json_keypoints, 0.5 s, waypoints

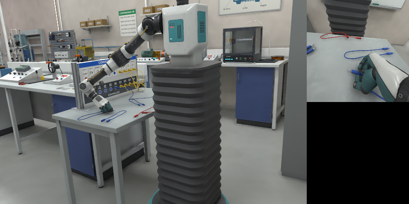R 50 -550 783, -46 16 -87, 32 95 0, 9, tips 15 30 106, 18 64 108, 7 44 74, -10 40 66, -21 39 59. Base. Camera 1231 678 1256, -78 -57 -25, -58 81 -6
{"arm": {"points": [104.9, -569.0, 887.9, 45.1, -563.9, 783.0, 54.3, -536.8, 783.0], "thumb": [14.5, 29.9, 106.1], "index": [17.7, 63.6, 107.7], "middle": [6.5, 43.5, 74.3], "ring": [-9.7, 39.8, 65.7], "little": [-21.4, 38.9, 59.4]}, "base": [0.0, 0.0, 0.000]}

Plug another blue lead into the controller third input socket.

{"arm": {"points": [105.7, -568.4, 879.2, 45.8, -563.2, 774.4, 55.1, -536.0, 774.4], "thumb": [15.7, 29.9, 104.9], "index": [17.6, 63.1, 107.4], "middle": [6.5, 43.6, 74.5], "little": [-20.6, 39.5, 58.6]}, "base": [-0.2, 0.1, 0.000]}
